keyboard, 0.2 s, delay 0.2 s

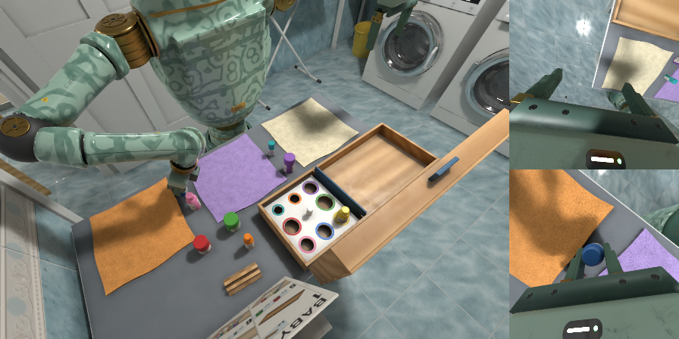R -279 583 373, -41 91 4, 11 1 99, 33. L 344 350 696, 0 100 0, -83 0 -56, 110. Base. Camera 1422, -7 81 58, 100 8 0

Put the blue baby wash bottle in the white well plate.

R> d1 r19 x10
